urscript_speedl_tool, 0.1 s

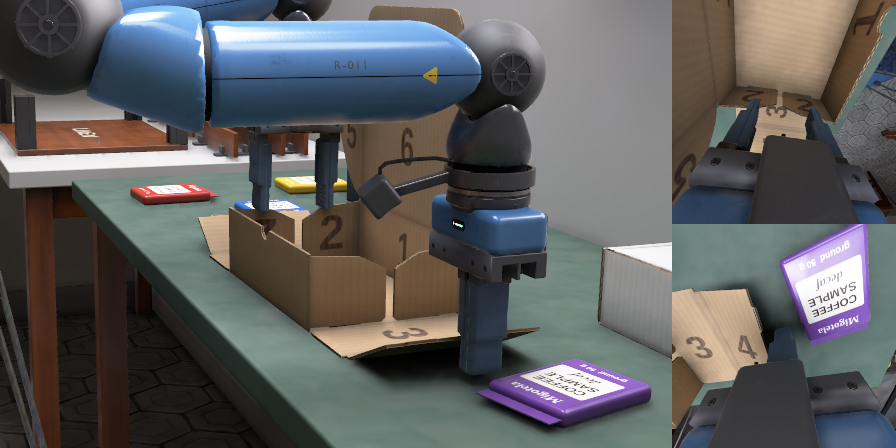R 119 277 821, 0 100 0, 40 0 -92, 0. L -43 220 1178, -1 100 -1, -92 -1 -39, 63. Base. Camera 300, 0 21 98, 100 -2 0

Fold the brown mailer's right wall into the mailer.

speedl(in_tool([0.000, 0.000, 0.000, 0.00, 0.00, 0.00]), a=5) # right
rq_move(255) # right
speedl(in_tool([0.000, 0.000, 0.000, 0.00, 0.00, 0.00]), a=5) # left
rq_move(80) # left
set_base([0.000, 0.000, 0.00])
